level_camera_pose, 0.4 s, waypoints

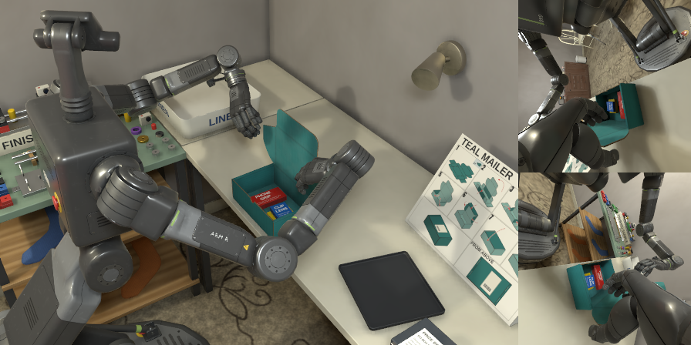R 135 967 1189, 17 92 36, -89 -1 45, 68, tips 15 5 124, 21 88 125, 4 88 126, -13 88 122, -27 88 110. L -35 957 1505, 60 79 -11, 32 -11 94, 58, tips 15 -10 124, 21 -84 125, 4 -84 125, -13 -84 122, -27 -86 110. Base. Camera 1894, -1 60 80, 100 2 0
R534742547517592536411499545068t500500500i500500500m500500500r500500500l500500500 L491739626560579489532489594058t500500500i500500500m500500500r500500500l500500500 B500500500

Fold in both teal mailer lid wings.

R540739552512579560401511505068l500502499 L491739626560579489532489594059
